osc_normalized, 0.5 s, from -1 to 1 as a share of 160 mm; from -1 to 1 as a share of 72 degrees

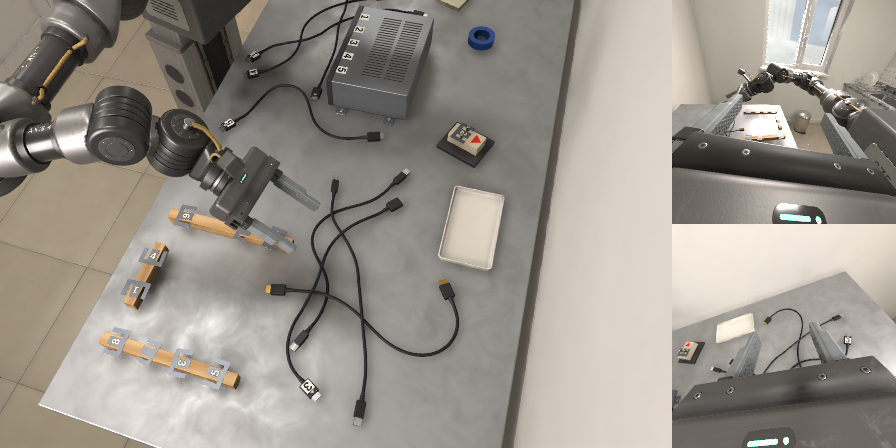R 562 -453 236, 85 12 -51, 13 -99 -1, 68. L 316 -79 455, -2 -100 -7, -100 2 -6, 110. Base. Camera 866 -756 940, -31 40 -86, 84 54 -6

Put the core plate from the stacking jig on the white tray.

[0.384, 0.573, -0.179, -0.010, 0.031, 0.031, -0.24, 0.000, 0.000, 0.000, 0.000, 0.000, 0.000, -1.00, 0.000, 0.000, 0.000]
